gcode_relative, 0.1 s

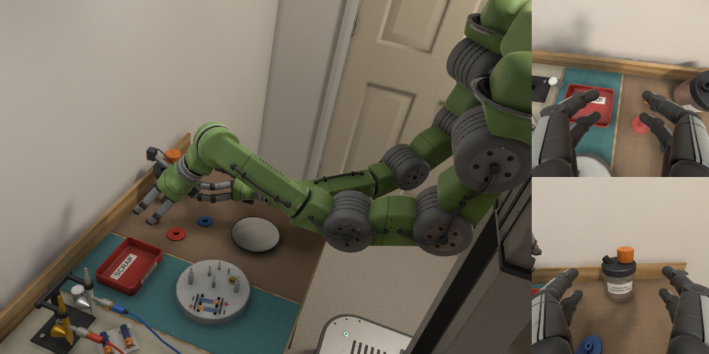R 647 53 111, 99 -4 -12, -4 -100 0, 118, tips 18 -67 147, 18 67 147, -18 67 147, -18 -67 147. L 694 247 140, 57 6 -82, 10 -100 0, 59, tips 18 38 147, 18 -37 146, -18 -37 146, -18 37 146. Base. Camera 264 901 828, 20 -77 -60, -93 -34 12

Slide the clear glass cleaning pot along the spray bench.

T1 G91 G1 X0.1 Y-0.2 Z-6.5 A0.0 B0.0 C0.0 S117.5
T2 G91 G1 X0.0 Y-0.1 Z-5.3 A0.0 B0.0 C0.0 S59.8
